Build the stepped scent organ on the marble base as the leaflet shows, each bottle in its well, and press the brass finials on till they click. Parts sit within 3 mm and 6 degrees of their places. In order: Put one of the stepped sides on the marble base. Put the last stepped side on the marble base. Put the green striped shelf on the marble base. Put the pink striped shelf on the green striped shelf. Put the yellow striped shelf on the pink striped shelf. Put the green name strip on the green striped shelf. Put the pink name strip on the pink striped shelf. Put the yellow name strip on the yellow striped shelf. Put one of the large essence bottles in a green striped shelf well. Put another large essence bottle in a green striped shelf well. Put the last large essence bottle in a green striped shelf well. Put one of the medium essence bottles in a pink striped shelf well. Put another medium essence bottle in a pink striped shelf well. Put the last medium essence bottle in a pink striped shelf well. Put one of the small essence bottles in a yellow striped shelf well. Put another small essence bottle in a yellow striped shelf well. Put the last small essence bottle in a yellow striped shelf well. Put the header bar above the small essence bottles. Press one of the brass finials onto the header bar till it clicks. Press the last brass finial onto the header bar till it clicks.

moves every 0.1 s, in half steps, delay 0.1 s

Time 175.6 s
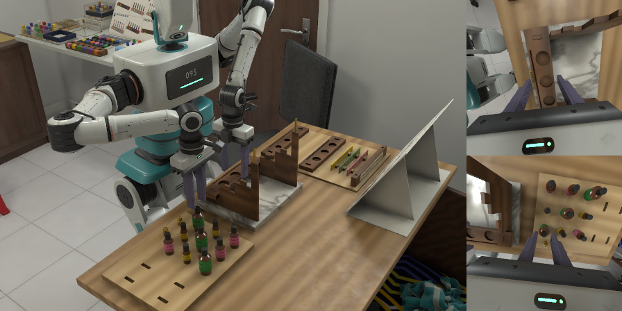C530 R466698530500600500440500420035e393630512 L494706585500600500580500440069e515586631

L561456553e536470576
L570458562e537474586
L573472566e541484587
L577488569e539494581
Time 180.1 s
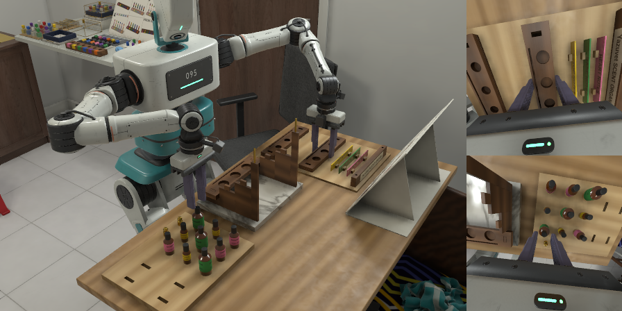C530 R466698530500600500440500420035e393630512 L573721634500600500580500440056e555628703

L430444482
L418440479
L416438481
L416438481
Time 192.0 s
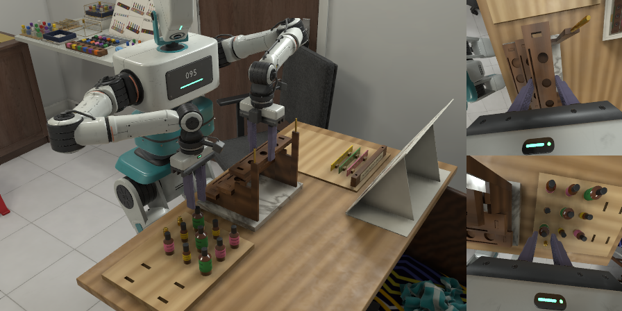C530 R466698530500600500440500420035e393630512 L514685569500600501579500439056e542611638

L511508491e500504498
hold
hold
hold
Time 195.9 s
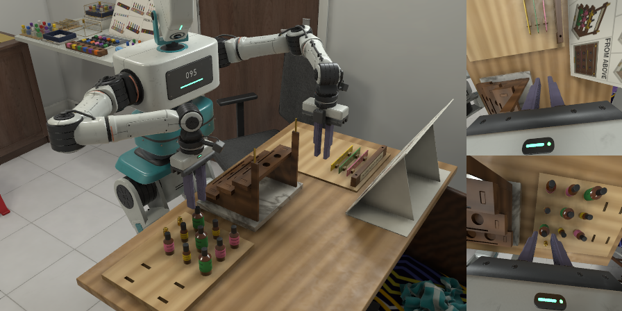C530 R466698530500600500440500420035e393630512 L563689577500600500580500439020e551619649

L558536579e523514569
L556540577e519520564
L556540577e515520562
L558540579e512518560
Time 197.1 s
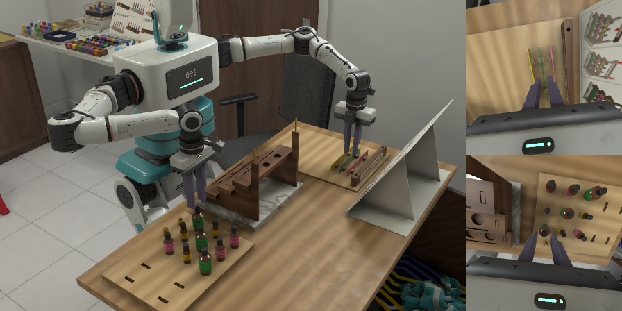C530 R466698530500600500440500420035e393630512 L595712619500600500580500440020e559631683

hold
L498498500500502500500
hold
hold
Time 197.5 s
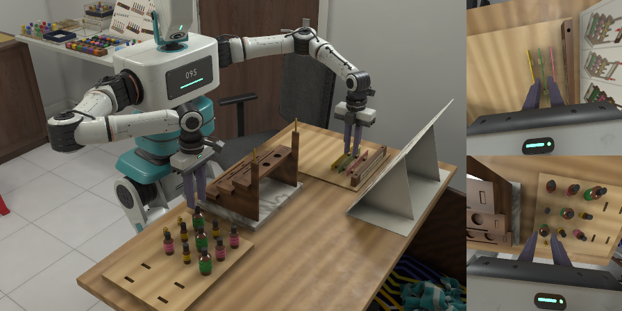C530 R466698530500600500440500420035e393630512 L595713619500600500579500439020e559631683

hold
L500516500
L500530500
L500532500
L500526500
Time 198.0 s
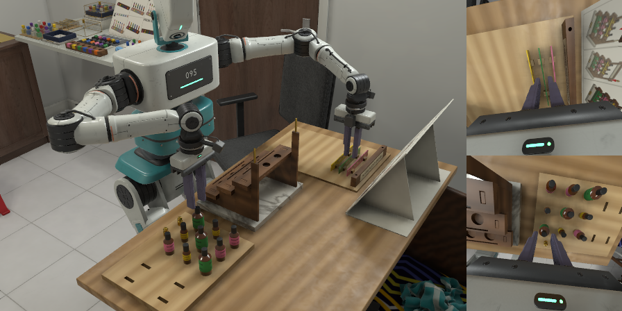C530 R466698530500600500440500420035e393630512 L595716619500600500579500439020e559632683

L500514500
hold
hold
L498500500500500500480
hold
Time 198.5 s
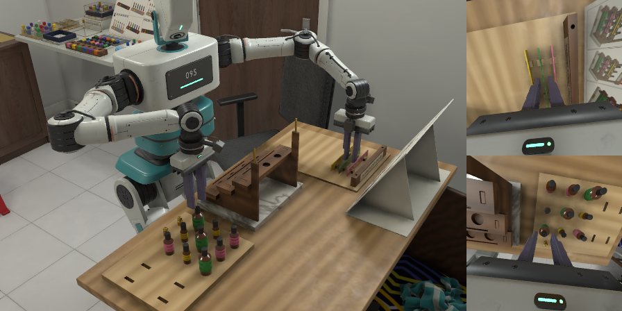C530 R466698530500600500440500420035e393630512 L595719619500600500579500439020e560634683

hold
hold
hold
hold
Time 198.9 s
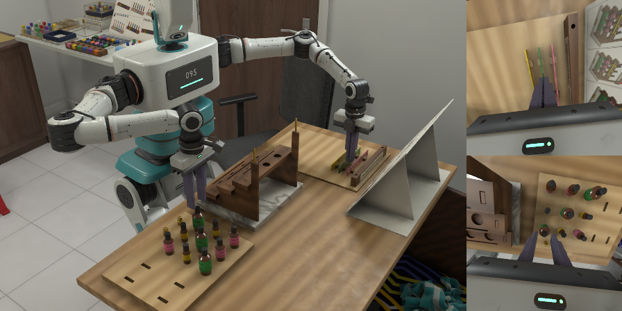C530 R466698530500600500440500420035e393630512 L595719619500600500579500439002e560634683

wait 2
L500484500
L498466500e497478506
L484454500
L468454499
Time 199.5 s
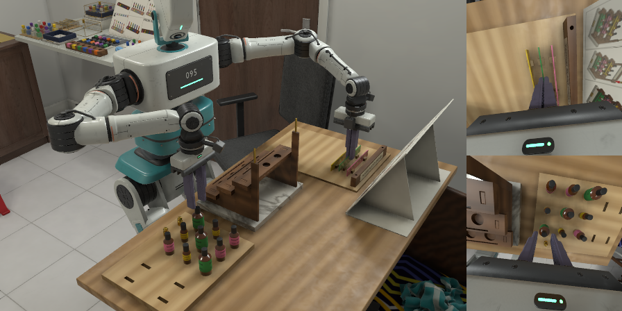C530 R466698530500600500440500420035e393630512 L595716619500600500579500439002e559632683

L454464499
L440472497
L422470496
L410466496502500500500
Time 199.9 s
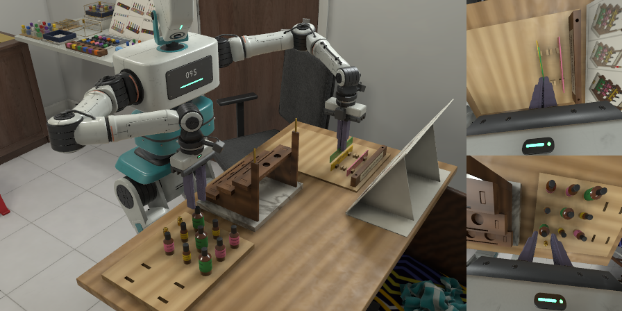C530 R466698530500600500440500420035e393630512 L585708619501600500579500439002e558628688

L404466496
L404466496e495478508
L404466496e494472499
L402466495e494474495
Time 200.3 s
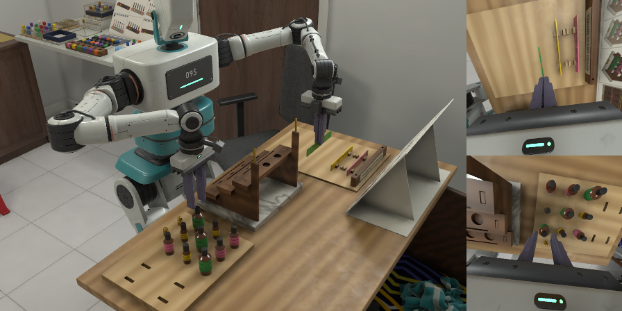C530 R466698530500600500440500420035e393629512 L564700618501600501579499439002e557624692

L402466495502498502500e497480488
L404470492e499478476
L411482482
L421494471
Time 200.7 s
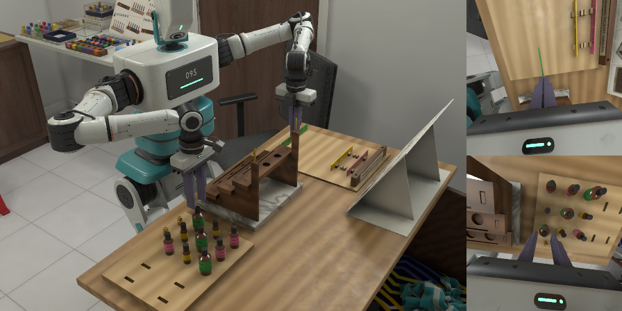C530 R466697530500600500440500420035e393630512 L542692617501600501580500440002e556618690

L426500462500500500500
L428502456e490466426
L427502454500502502500e459404419
L427500454e421362413
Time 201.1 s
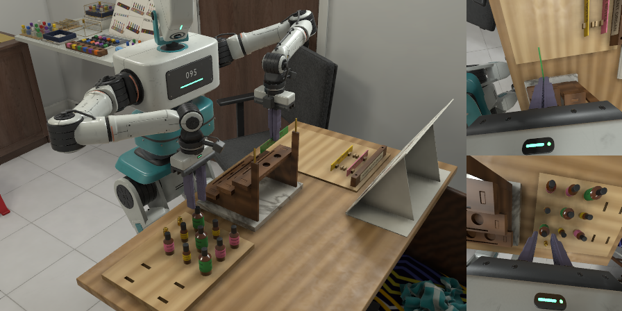C530 R466698530500600500440500420035e393630512 L525692610502600502580500440002e555613675

R498500500 L427500452500498500500e403374411
L423510449e396408406
L421518445e396436406
L419522445e401460411
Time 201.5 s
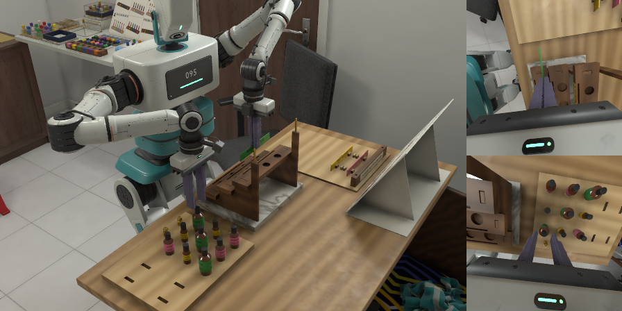C530 R466698530500600500440500420035e393630512 L508693599502600503580500440002e535587655

L423524449e412480422
L438526459498500500500e428494440
L455524471e448502456
L474522483e471506473
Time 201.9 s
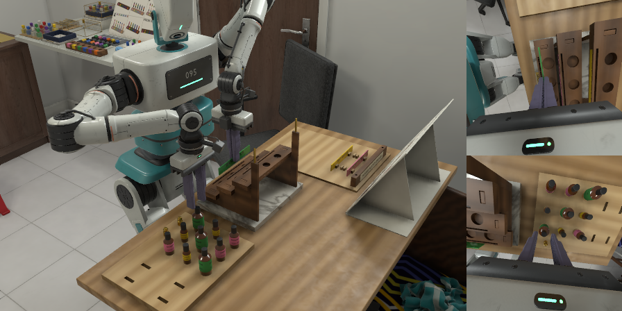C530 R466698530500600500440500420035e393630512 L492699589503600503580500440002e514581637

L491518493e488506485
L498508498e497502494
hold
hold
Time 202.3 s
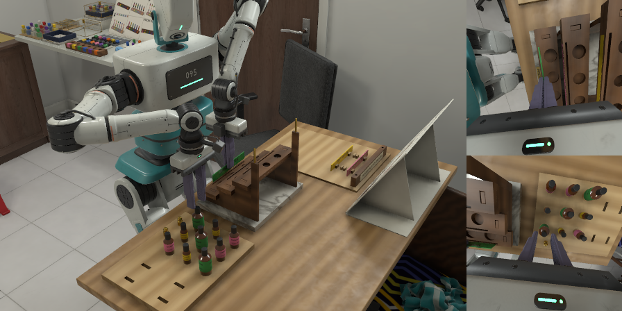C530 R466697530500600500440500420035e393629512 L488702586502600502580500440002e510582633

hold
L500500500
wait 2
L498506500
L498510500
L500510498
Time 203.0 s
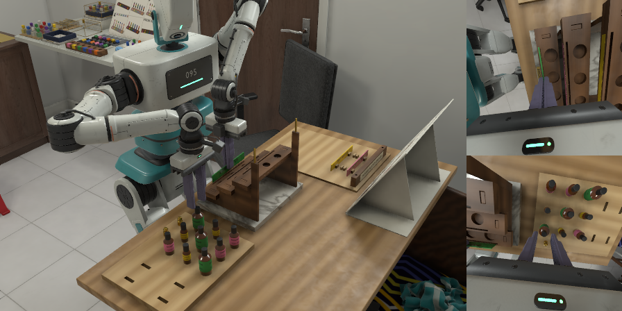C530 R466698530500600500440500420035e393629512 L488703587502600502580500440002e510582633

L500510498
L500512500
L500512500e493504493
L500512500498500502500e496502498
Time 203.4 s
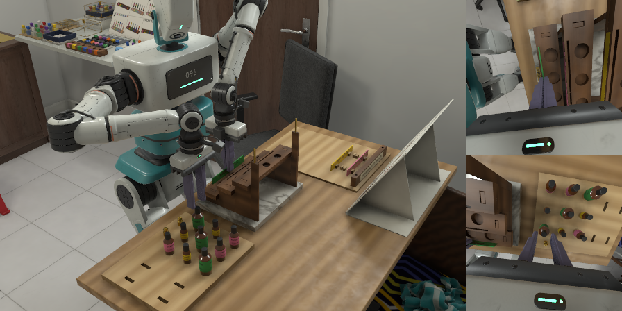C530 R466698530500600500440500420035e393629512 L488706586502600502580500440002e510583631

L500510500496500504500e502500502
L500506502e504500502
hold
hold
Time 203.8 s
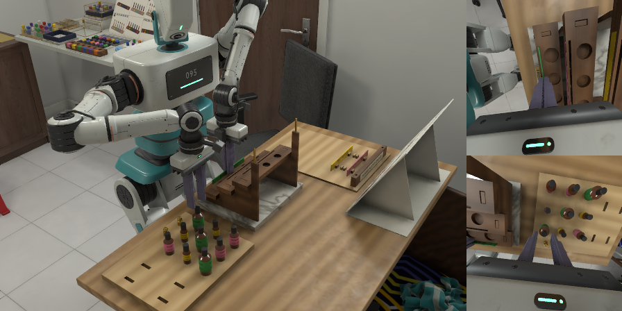C530 R466697530500600500440500420035e393630512 L488707586500600500580500440002e510584631

L500502502500500500515
hold
hold
hold
L500500498
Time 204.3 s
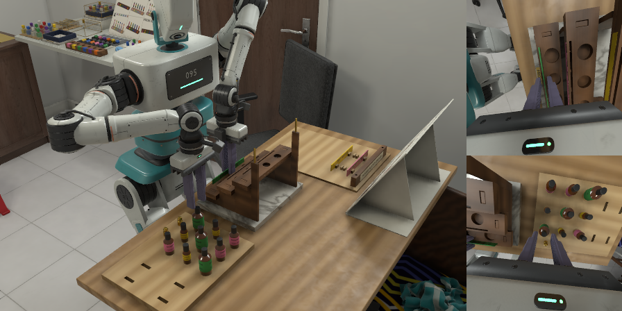C530 R466698530500600500440500420035e393630512 L488708587500600500580500440017e510583631

hold
hold
L502480500500500500503
L508460505
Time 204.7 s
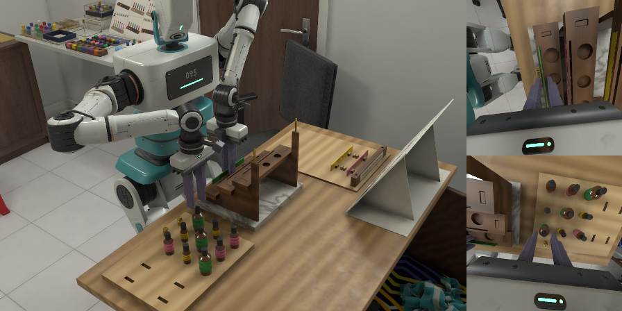C530 R466698530500600500440500420035e393630512 L488708586500600500580500440017e510584631

L529452515
L553456528
L572468540e543484563
L584480545e545490565
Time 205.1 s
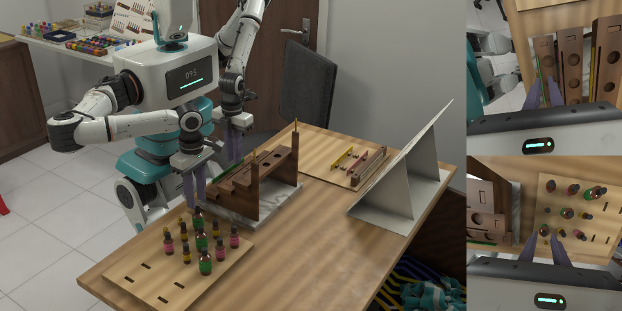C530 R466698530500600500440500420035e393630512 L494698590500600500580500440020e515579641

L587490548e547498564
L589498548e546504561
L588500546e542508559
L586500542e548520560
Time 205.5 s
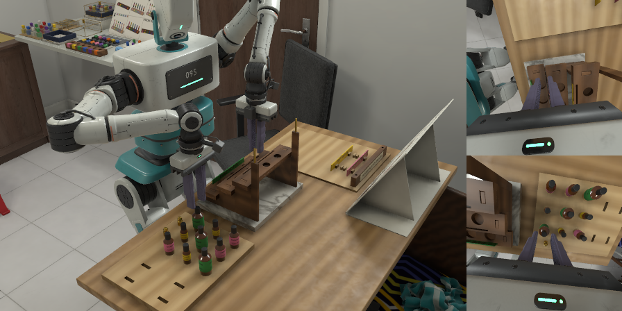C530 R466697530500600500440500420035e393629512 L514695600500600499580500440020e526578655

L591500528e564542561
L599502517e572562558
L601502513e568570556
L601502513e559574551
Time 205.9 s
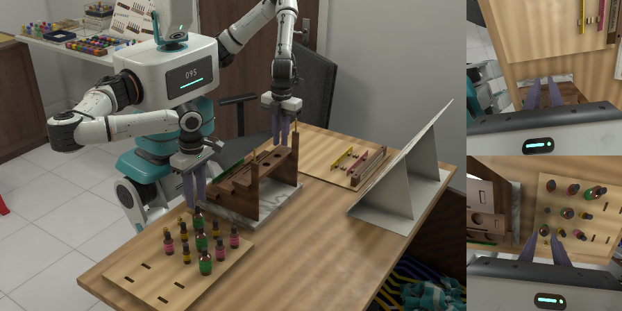C530 R466698530500600500440500420035e393630512 L534695606499600500580500440020e540587669

L601506513e548574541
L601512513e541574533
L599520511e536576524
L597528511e529574515
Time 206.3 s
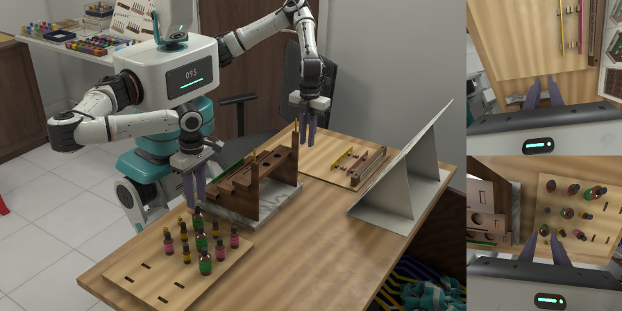C530 R466697530500600500440500420035e393630512 L557697609499600500580500440020e552604680

L595530512e521562506
L595530512
L597530513
L593528510
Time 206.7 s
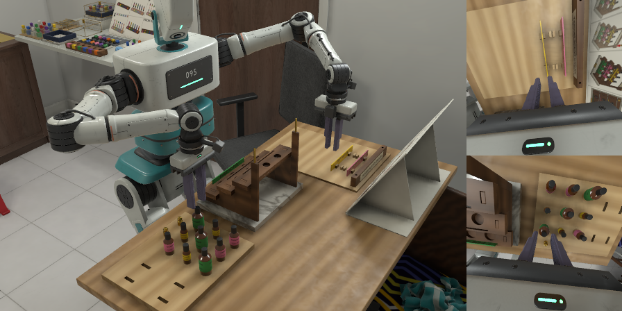C530 R466697530500600500440500420035e393629512 L579703612499600500580501440020e557618681

L582524507
L566522505
L546524503
L530524499
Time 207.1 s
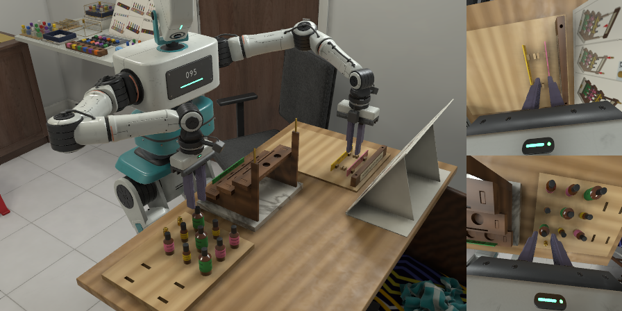C530 R466698530500600500440500420035e393629512 L597709614499600500580501440020e559625676

L516516498
hold
hold
hold
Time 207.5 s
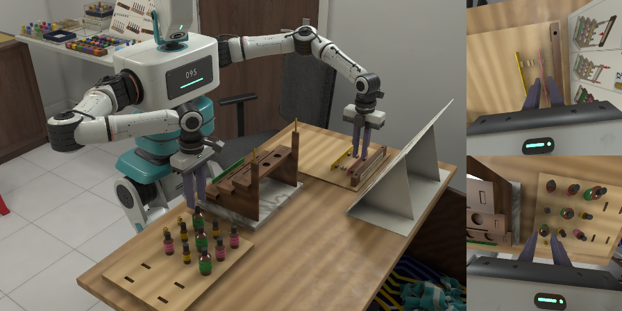C530 R466698530500600500440500420035e393629512 L601713614500600500580500440020e559627674

hold
L498514500500502500500
L496528502
L498532502
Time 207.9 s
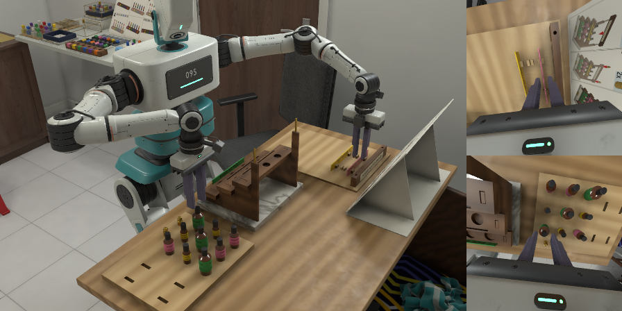C530 R466697530500600500440500420035e393629512 L601714614500600500580500439020e559628674

L500526500e501506492
L500514500
hold
hold
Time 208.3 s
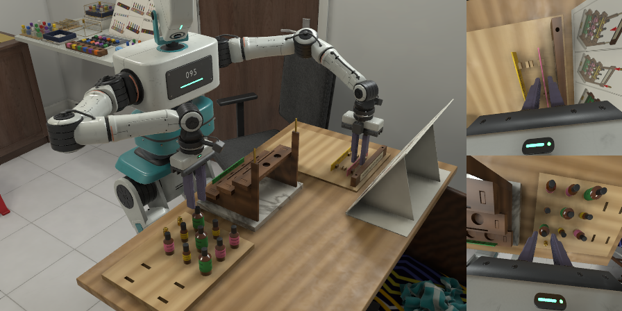C530 R466698530500600500440500420035e393629512 L601719614500600500579500439020e559629673

L500500500500500500480
hold
hold
hold
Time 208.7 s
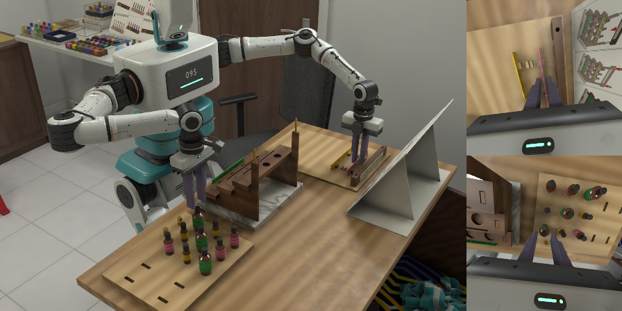C530 R466698530500600500440500420035e393629512 L601719614500600500579500439005e559629673

hold
hold
L496480498
L488458497
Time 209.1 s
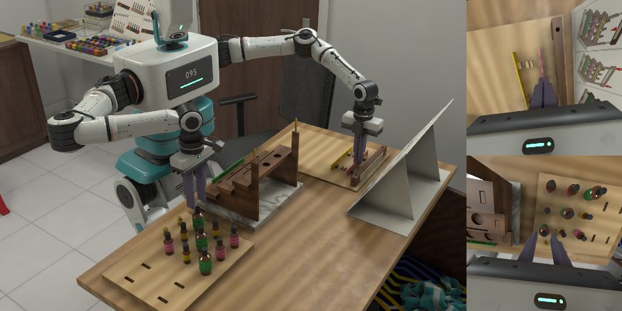C530 R466698530500600500440500420035e393629512 L601719614500600500580500439002e559629673

L464448494
L441448492
L425444488502500500500
L417440487e490456519
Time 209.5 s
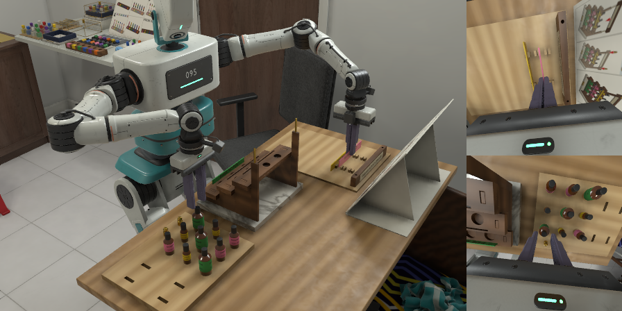C530 R466698530500600500440500420035e393629512 L591708613501600500579499439002e558623678

L413438487e488456515
L413440487e487458511
L415440487e487464505
L415440485502500502500
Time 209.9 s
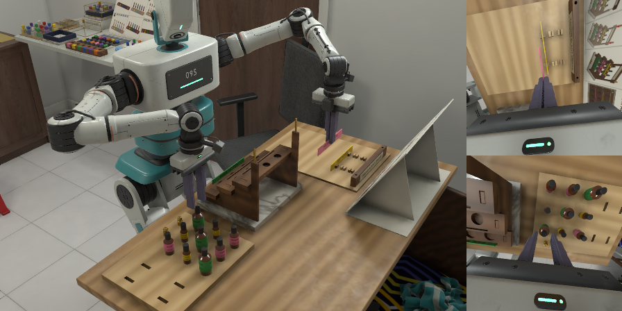C530 R466698530500600500440500420035e393630512 L572694610501600500579499439002e556613682

L419444487
L425452486
L426468480
L425486472502498500500
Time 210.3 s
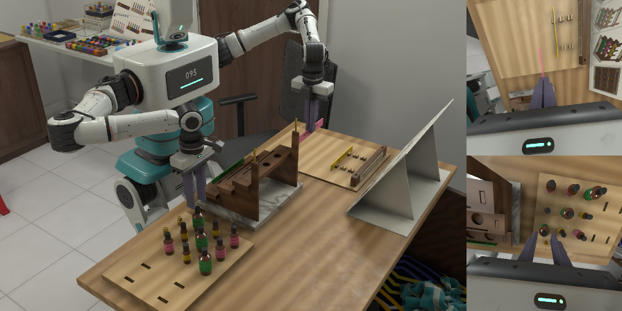C530 R466697530500600500440500420035e393630512 L554682607501600501579500439002e553607681

L418496459e487474450
L411500450e483474438
L409500446e481478432
L409502446e478482429
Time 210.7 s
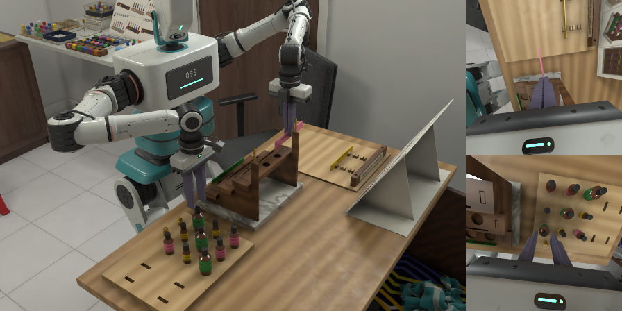C530 R466698530500600500440500420035e393630512 L535682598502600502580500440002e550601671

L411508446
L411516446500500500500
L413522446
L417526449e450482424
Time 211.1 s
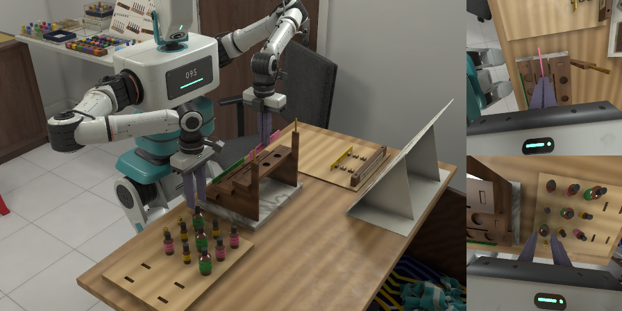C530 R466698530500600500440500420035e393630512 L515684586502600503580500440002e544598653

L428528458e437466435
L447528468e439468451
L470526481e461484470
L489520491e484496484
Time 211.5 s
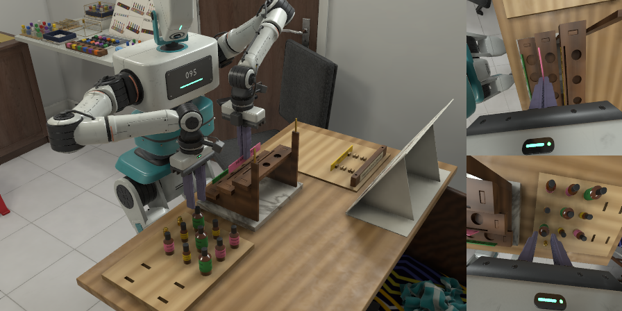C530 R466698530500600500440500420035e393630512 L501690578502600503580500440002e531593639

L498510498
hold
hold
L500500500
hold
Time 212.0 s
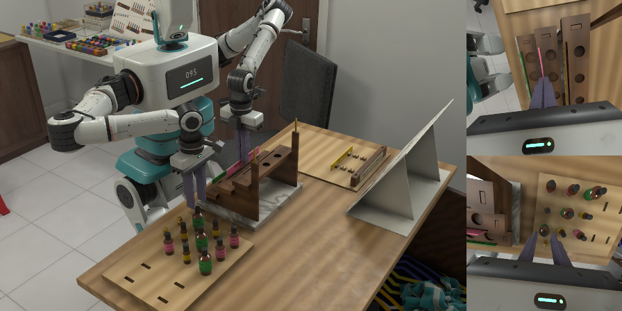C530 R466698530500600500440500420035e393629512 L500692577502600502580500440002e529592637

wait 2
L500504500
L500510502
L500512502e494500495
L500510500e492498495
L500510500e494500495
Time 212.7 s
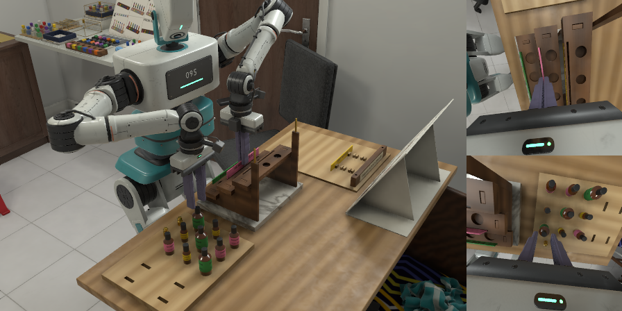C530 R466698530500600500440500420035e393630512 L500694578502600502580500440002e528593636

L502512500e498502496
L500512500498500502500e502502500
L500512500496500504500e506500505
L500508502
